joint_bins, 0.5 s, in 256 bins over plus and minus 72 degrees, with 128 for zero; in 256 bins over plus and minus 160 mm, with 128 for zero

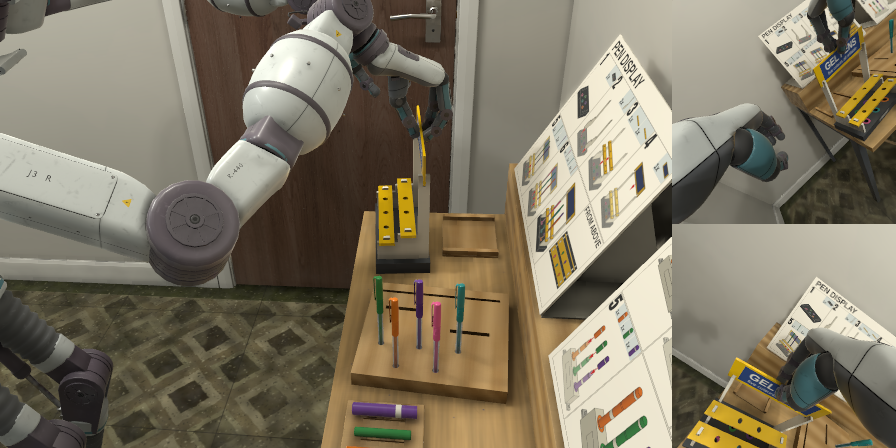R joints 86 6 -57 86 20 -95 58, 829 145 243, 8 0 -100, 100 -5 8, 0, tips 22 46 153, 29 65 155, 6 67 155. L joints 87 74 -69 100 79 -43 5, 750 440 194, 12 -4 -99, -92 36 -13, 32, tips 23 -65 146, 30 -117 155, 6 -118 155. Torso joints 482. Base. Camera 724 -938 769, -5 83 -56, 100 2 -6

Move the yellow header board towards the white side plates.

128 128 128 128 128 128 128 0 128 128 128 128 128 128 128 128 128 128 128 128 128 128 128 128 69 128 128 128 128 128 128 128 128 128 128 128 128 128
